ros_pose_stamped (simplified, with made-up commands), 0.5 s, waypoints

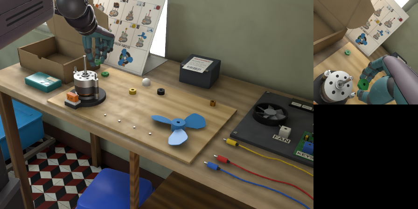R 471 -43 148, 2 0 -100, 98 -21 2, 20, tips 15 28 124, 24 62 125, 6 62 125, -10 42 56, -22 42 51. Base. Camera -455 -411 583, 84 16 -51, 20 -98 3
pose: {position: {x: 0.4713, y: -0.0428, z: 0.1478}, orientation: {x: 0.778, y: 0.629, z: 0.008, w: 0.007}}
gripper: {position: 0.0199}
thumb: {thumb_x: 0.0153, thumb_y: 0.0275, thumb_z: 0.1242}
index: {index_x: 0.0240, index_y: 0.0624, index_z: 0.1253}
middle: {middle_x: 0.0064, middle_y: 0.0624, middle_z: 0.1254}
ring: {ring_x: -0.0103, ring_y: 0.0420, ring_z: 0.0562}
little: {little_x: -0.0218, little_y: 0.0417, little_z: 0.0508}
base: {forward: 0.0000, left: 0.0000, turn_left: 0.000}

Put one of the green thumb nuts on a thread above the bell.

pose: {position: {x: 0.4566, y: -0.0414, z: 0.1320}, orientation: {x: 0.776, y: 0.630, z: 0.008, w: 0.005}}
gripper: {position: 0.0052}
thumb: {thumb_x: 0.0160, thumb_y: 0.0405, thumb_z: 0.1215}
index: {index_x: 0.0229, index_y: 0.0558, index_z: 0.1233}
middle: {middle_x: 0.0061, middle_y: 0.0563, middle_z: 0.1234}
ring: {ring_x: -0.0096, ring_y: 0.0414, ring_z: 0.0567}
little: {little_x: -0.0211, little_y: 0.0408, little_z: 0.0516}
base: {forward: 0.0000, left: -0.0002, turn_left: 0.000}
